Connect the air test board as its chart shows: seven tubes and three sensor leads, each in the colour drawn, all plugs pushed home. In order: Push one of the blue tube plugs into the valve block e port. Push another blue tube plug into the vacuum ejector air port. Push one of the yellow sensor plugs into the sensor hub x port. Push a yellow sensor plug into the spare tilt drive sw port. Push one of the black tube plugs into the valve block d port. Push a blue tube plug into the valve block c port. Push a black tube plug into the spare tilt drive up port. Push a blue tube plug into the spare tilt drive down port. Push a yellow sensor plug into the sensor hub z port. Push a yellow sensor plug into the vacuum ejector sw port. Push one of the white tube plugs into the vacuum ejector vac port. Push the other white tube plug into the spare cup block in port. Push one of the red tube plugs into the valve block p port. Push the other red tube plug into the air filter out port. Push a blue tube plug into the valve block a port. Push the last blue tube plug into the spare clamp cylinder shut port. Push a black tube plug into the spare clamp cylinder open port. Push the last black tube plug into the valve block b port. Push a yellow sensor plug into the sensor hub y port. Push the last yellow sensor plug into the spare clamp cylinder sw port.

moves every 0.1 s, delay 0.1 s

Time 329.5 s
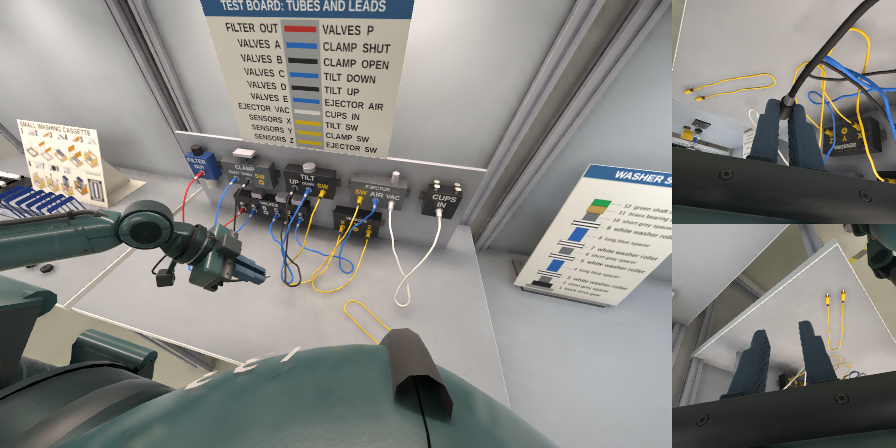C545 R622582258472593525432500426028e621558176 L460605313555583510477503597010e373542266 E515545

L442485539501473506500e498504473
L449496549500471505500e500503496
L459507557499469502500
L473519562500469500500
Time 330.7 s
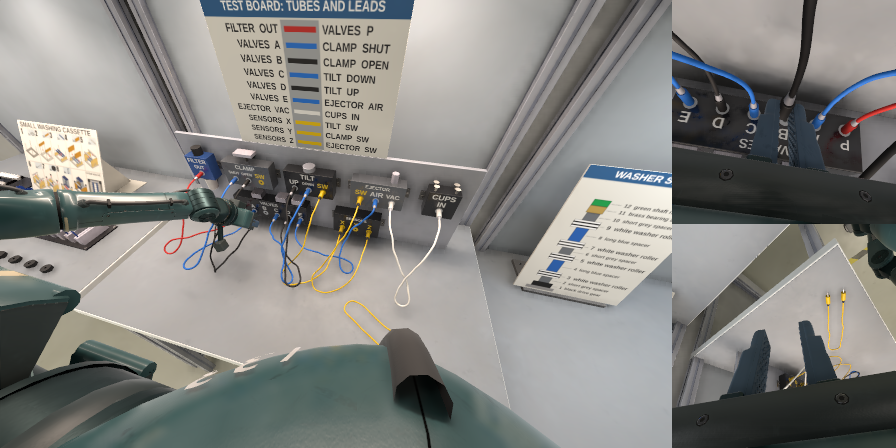C545 R622582258472593525432500426028e621558176 L437632378515582555404500526010e389548297 E515545

L505514518500498500500e516506517
L503506509e508503508
L502502503e503502503
hold
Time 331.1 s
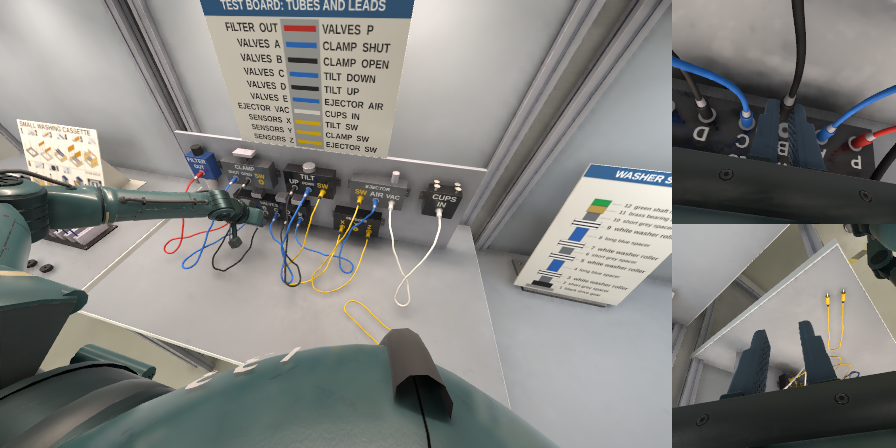C545 R622582258472593525432500426028e621558176 L438636383514582555403500524010e393550302 E515545

hold
hold
hold
L499500505
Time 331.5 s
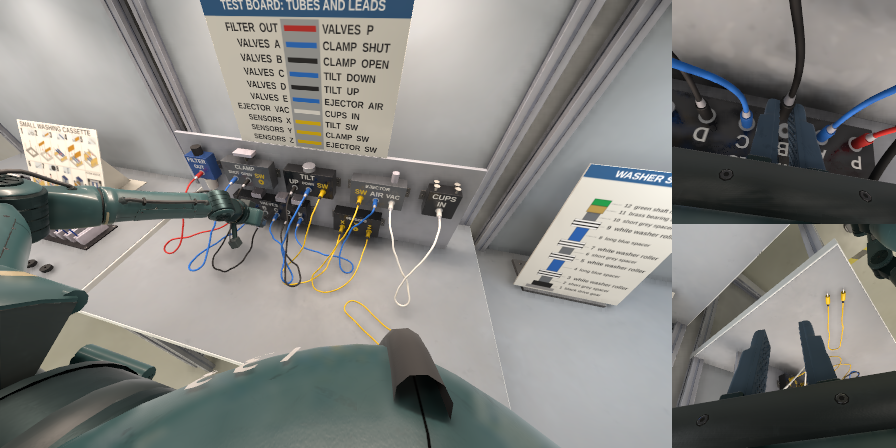C545 R622582258472593525432500426028e621558176 L438636383514582555403500524010e393549302 E515545

L498500510
L498499512
L499499512500499500500
L500499511
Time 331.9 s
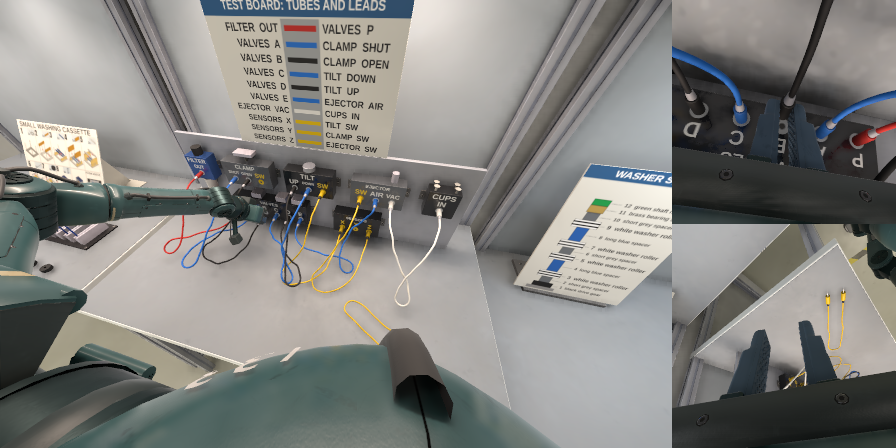C545 R622582258472593525432500426028e621558176 L437636386514582555403500524010e395550303 E515545

L501499511
L501499511
L503499510
L504499509
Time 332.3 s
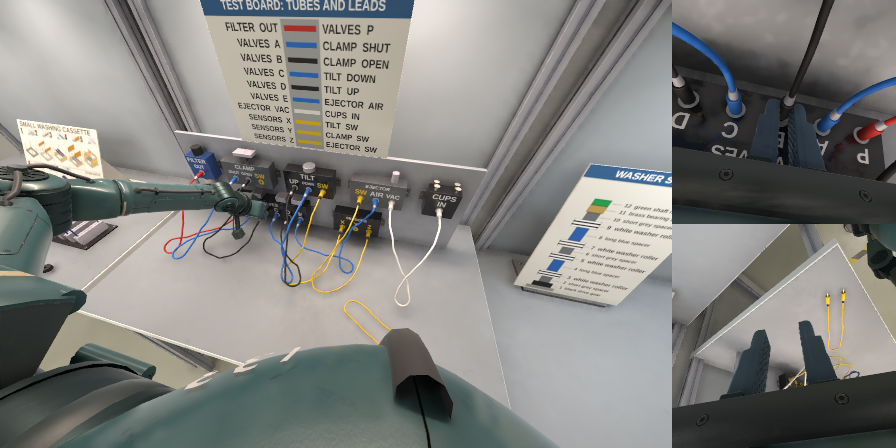C545 R622582258472593525432500426028e621558176 L438636391514582555403500523010e398550307 E515545

L504499510501501500500
L505498513502501500500
L505498515503500499500
L506497517
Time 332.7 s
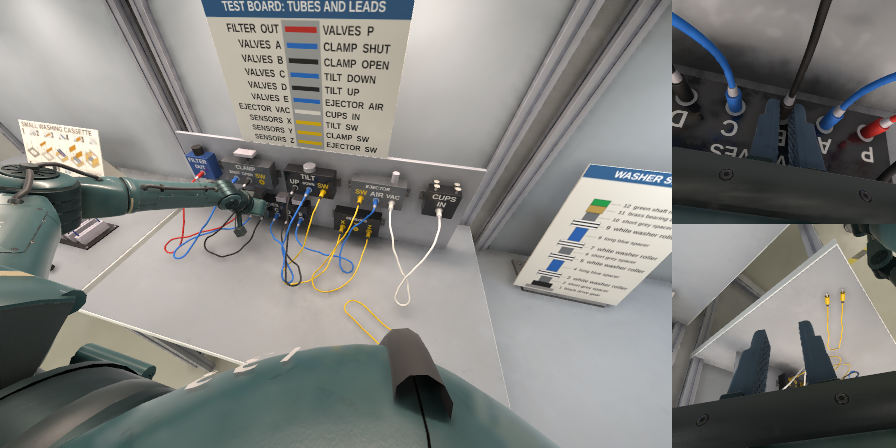C544 R622582259472593526432500426028e621558177 L438636393513583555403500524010e399550308 E515545

L507497519504501499500
L507497519
hold
hold
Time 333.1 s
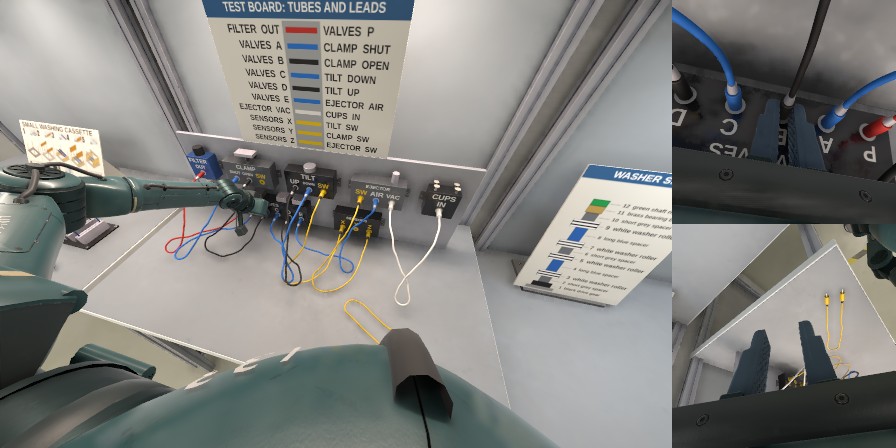C544 R622582259472593526432500426028e621558177 L438636394513582555403500524010e400551310 E515545

L503498508502500499500
L500499501501500500518
L500499500
L501499500500500500500
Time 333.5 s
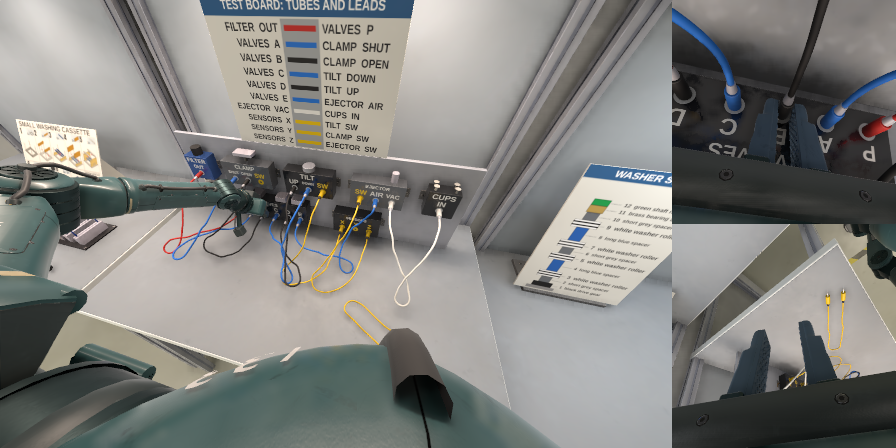C545 R622582258472593525432500426028e621558176 L437635393513582555403499524022e399550307 E515545

L503500500
L501500499
L498495493e495494497
L495488483
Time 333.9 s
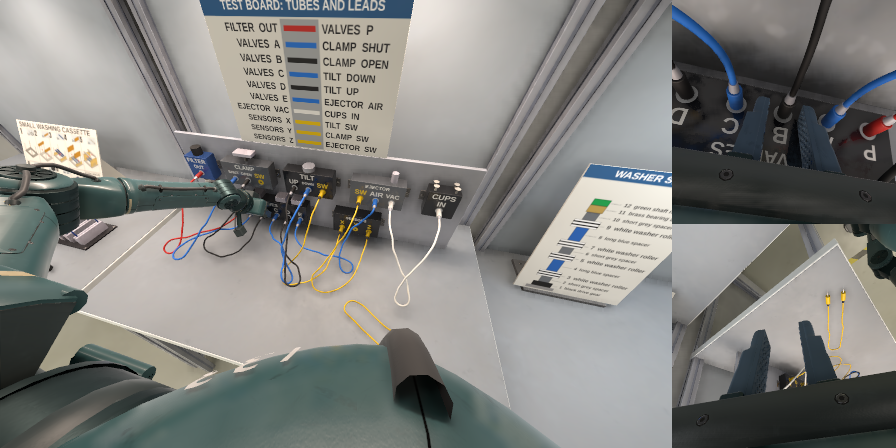C545 R622582258472593525432500426028e621558176 L438635392513582555403500524028e398550306 E515545

L492479467
L489475451
L489472441
L493473436
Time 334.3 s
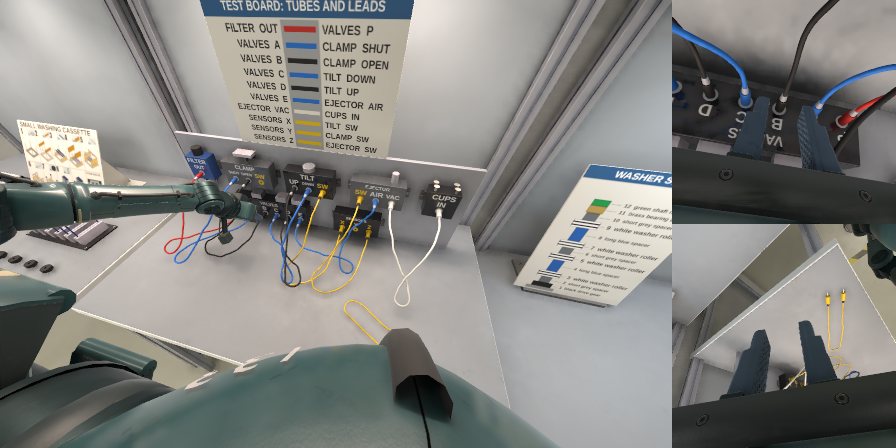C545 R622582258472593525432500426028e621558176 L434626377513582555403500524028e388546297 E515545

L499476434499502500500
L504479434499505500500
L511481433497511501500
L520484432494517502500
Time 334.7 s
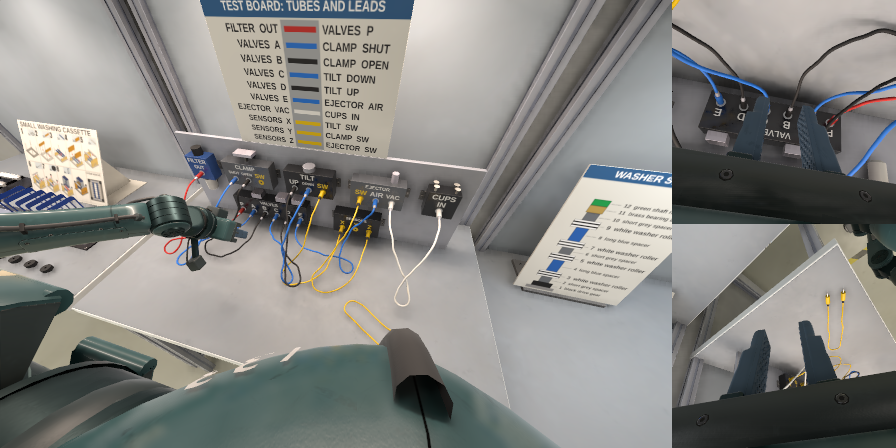C545 R622582258472593525432500426028e621558176 L436615346517583553405500531028e374542270 E515545

L531488434488524502500
L540492437483529502500
L549497442479531503500
L556501447478532504500
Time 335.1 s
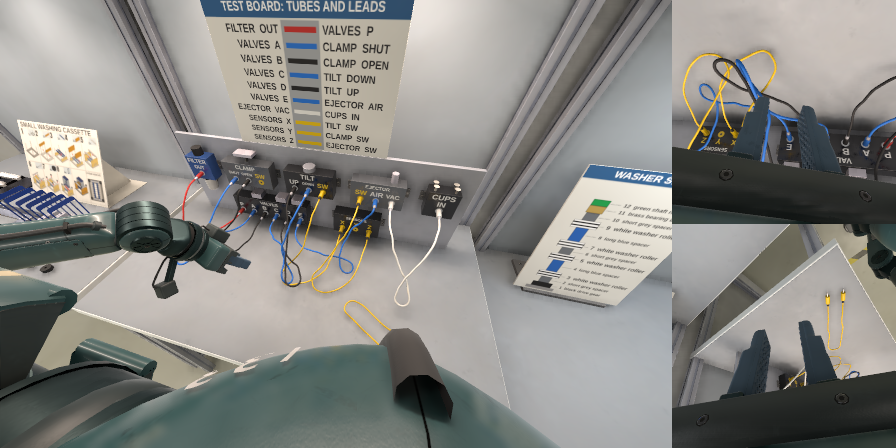C545 R622582259472593525432500426028e621558176 L452610320530592525423507564028e374542268 E515545

Re500501500 L560503454480530507500e531502575
L561504459485527509500e547501585
L561505463492524509500e561499583
L561506463498521507500e573504573
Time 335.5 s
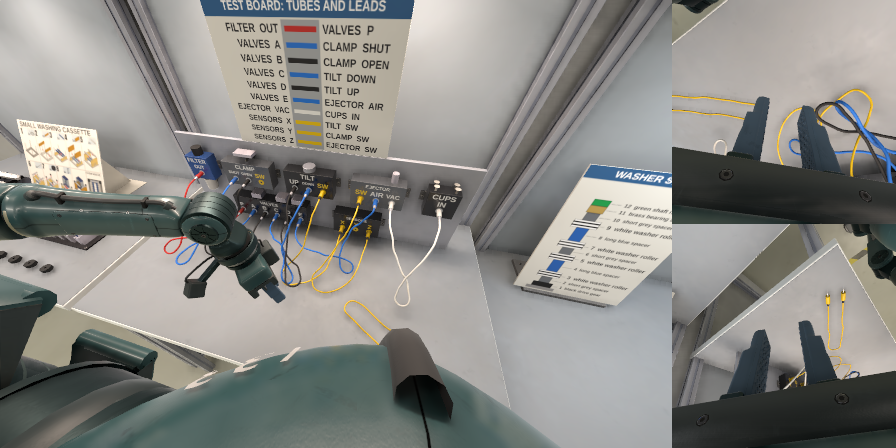C545 R622582258472593525432500426028e621558176 L477612302522597493452517586028e392543301 E515545

L560505463504520503500e579507559
L561505462507520499500e583511546
L562506463509522493500e579512533
L563507465510523488500
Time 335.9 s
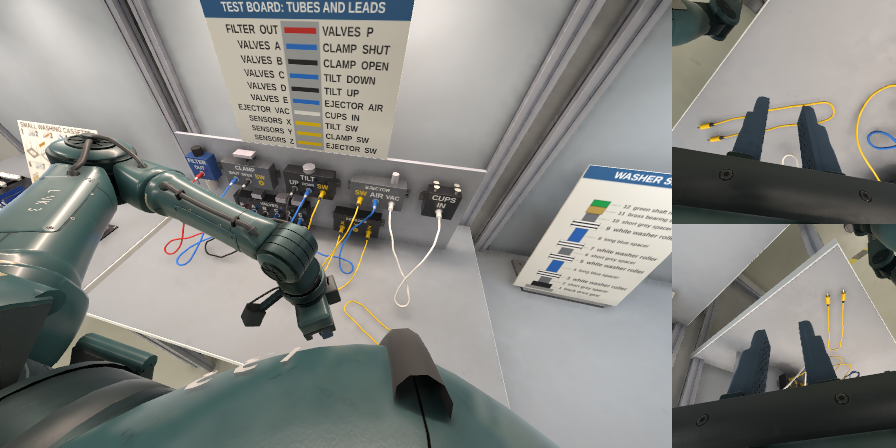C545 R622582258472593525432500426028e621558176 L500614289519598496476509597028e417545319 E515545

L565509468508524485500
L567511473504525484500
L568516480501526485500
L569519487499526486500e543515495
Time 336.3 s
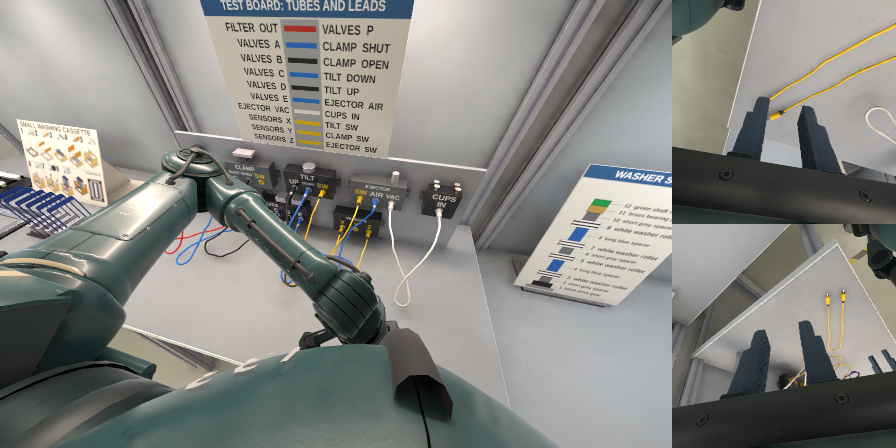C545 R622582258472593525432500426028e621558176 L531619276539592493517501599028e451555325 E515545

L568523493497527487500
L564527497495528487500
L553532503496525490500
L540532508497520493500
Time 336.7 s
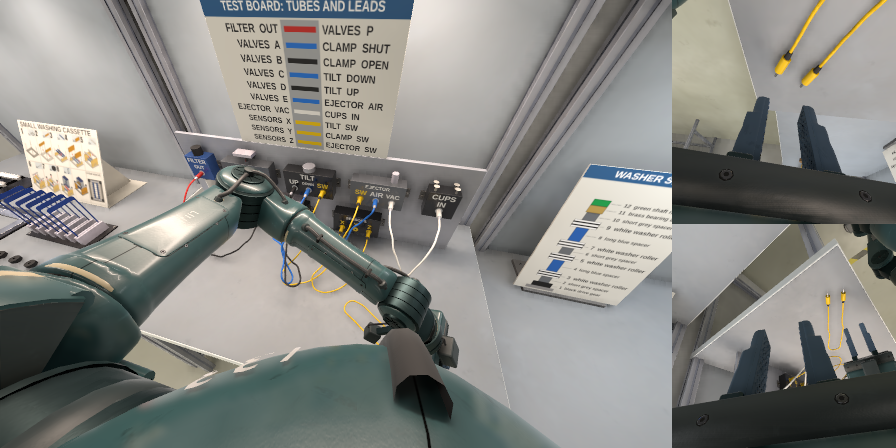C545 R622582258472593525432500426028e621558176 L557631274545584471553501585028e468561321 E515545

L523527509499511496500
L510520507500504497500
L502511504
hold
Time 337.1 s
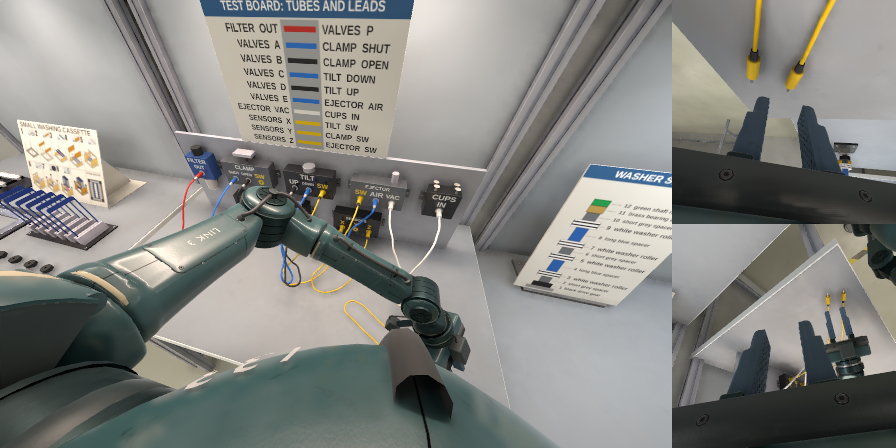C545 R622582258472593525432500426028e621558176 L563640276545582465562500579028e472567318 E515545

L500501502
hold
L500501501
L501505501500502500500
L501510501500505500500
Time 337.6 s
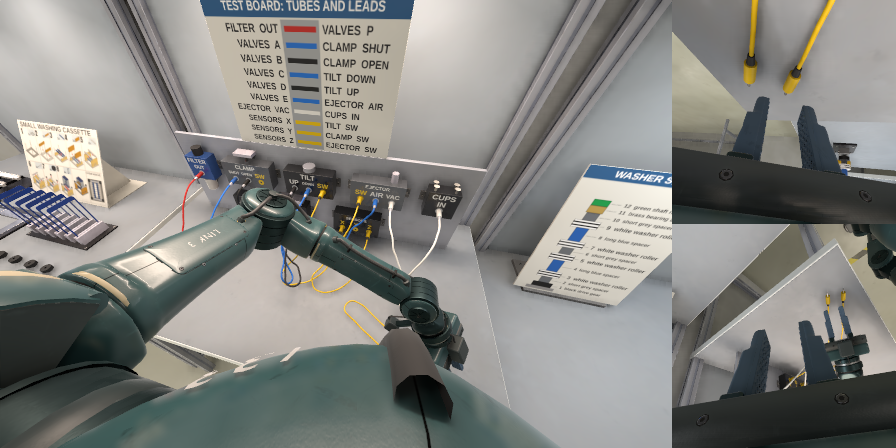C545 R622582258472593525432500426028e621558176 L563640276545582465562500579028e472567318 E515545

L502514502500505501500
L502516502
L501515501
L500513500
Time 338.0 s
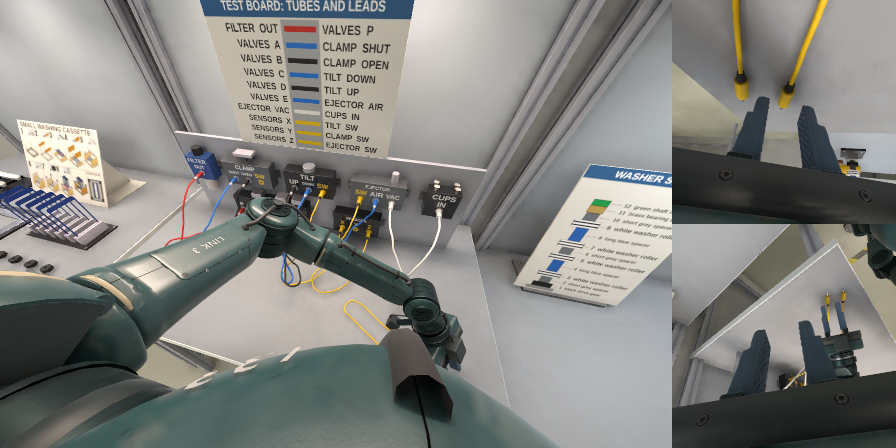C545 R622582258472593525432500426028e621558176 L564645277543582462566500575028e473571316 E515545

L500509501
L501506501500500500472
hold
hold
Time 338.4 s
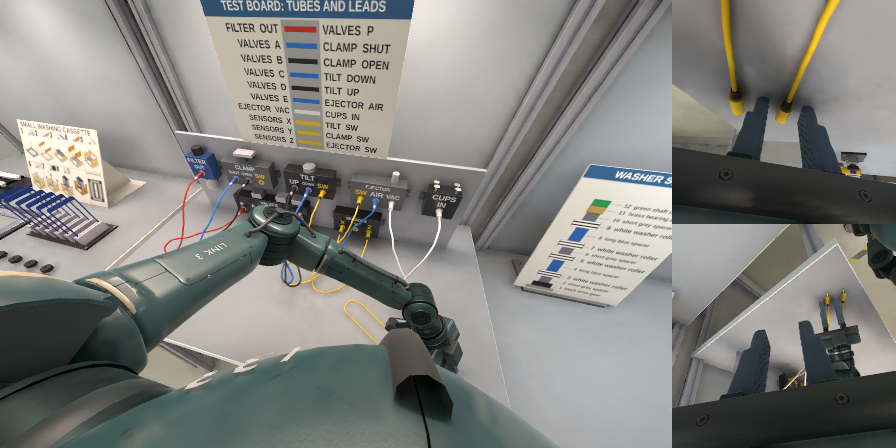C545 R622582259472593525432500426028e621558176 L564649277542582461566501575025e474574314 E515545

hold
hold
hold
L500502501
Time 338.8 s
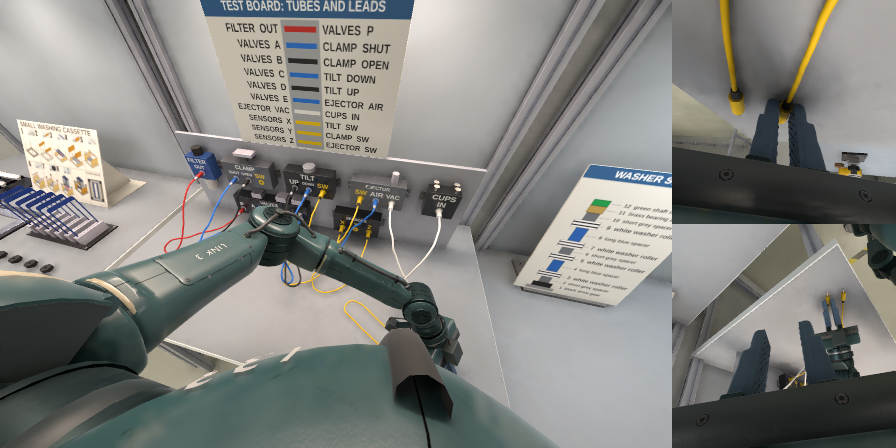C545 R622582258472593525432500426028e621558176 L564649277543582461566501575011e474574314 E515545

L499495501
L497483501e497485508
L491464502500497500500e491473515
L483450504500494500500e481463520
